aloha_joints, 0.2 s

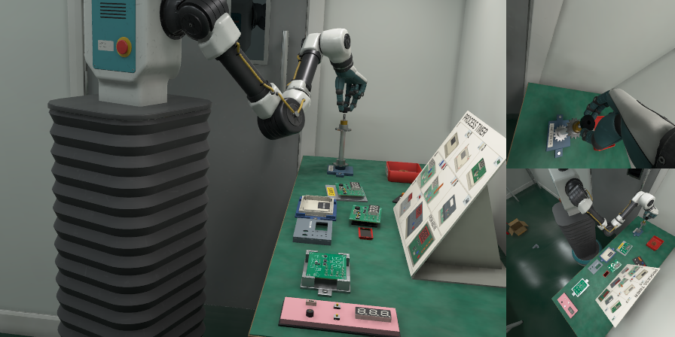R joints 27 25 107 19 -97 14, 524 -362 205, 0 0 -100, 99 -17 0, 23, tips 15 26 124, 24 63 125, 6 64 125, -10 43 56, -22 42 51. Torso joints 420. Base. Camera -1198 -1031 464, 84 48 -25, 50 -86 4
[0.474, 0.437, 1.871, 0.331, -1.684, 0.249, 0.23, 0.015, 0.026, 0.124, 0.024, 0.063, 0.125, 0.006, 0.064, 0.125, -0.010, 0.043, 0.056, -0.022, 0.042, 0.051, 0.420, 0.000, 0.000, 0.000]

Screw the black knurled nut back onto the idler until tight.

[0.457, 0.432, 1.864, 0.323, -1.663, 0.246, 0.08, 0.017, 0.047, 0.118, 0.022, 0.053, 0.122, 0.005, 0.054, 0.121, -0.010, 0.043, 0.055, -0.022, 0.042, 0.051, 0.420, 0.000, 0.000, 0.000]
